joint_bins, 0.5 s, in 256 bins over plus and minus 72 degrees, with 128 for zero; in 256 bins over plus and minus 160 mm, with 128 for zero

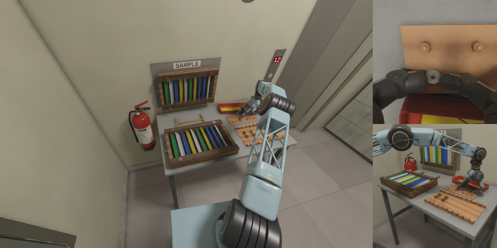R joints 37 70 14 41 -14 70 -120, 845 -499 11, 0 1 -100, -5 100 1, 14, tips 0 -22 158, 30 112 167, 0 16 160, -30 112 167. Torso joints 487. Base. Camera 21 191 795, 71 -10 -70, -15 -99 0

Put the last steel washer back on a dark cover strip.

128 123 128 126 129 135 128 0 128 129 128 128 121 132 128 128 128 128 122 131 128 128 128 128
